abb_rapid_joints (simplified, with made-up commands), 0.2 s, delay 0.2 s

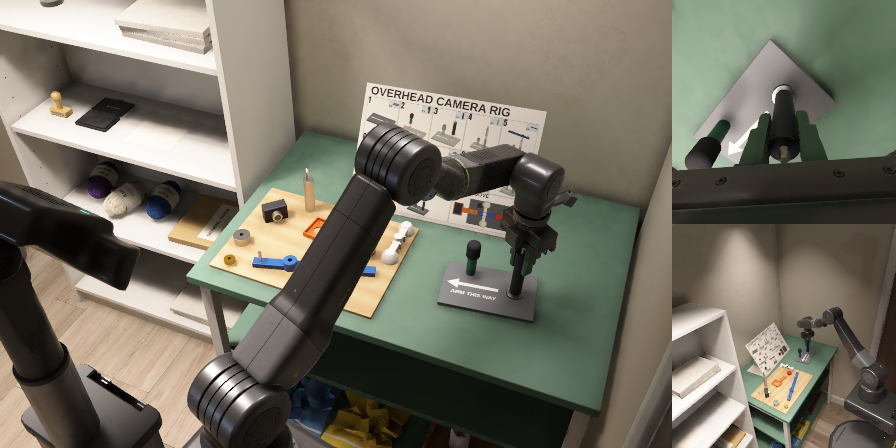R joints 12 59 52 0 69 -167, 693 -206 101, 0 0 -100, -44 -90 0, 24. Torso joints 415. Camera -343 -483 1143, 60 43 -67, 56 -83 -3
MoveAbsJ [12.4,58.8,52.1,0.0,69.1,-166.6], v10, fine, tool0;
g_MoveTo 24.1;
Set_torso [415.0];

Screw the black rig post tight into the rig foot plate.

MoveAbsJ [12.4,59.0,52.2,0.1,68.8,-125.7], v10, fine, tool0;
g_MoveTo 0.2;
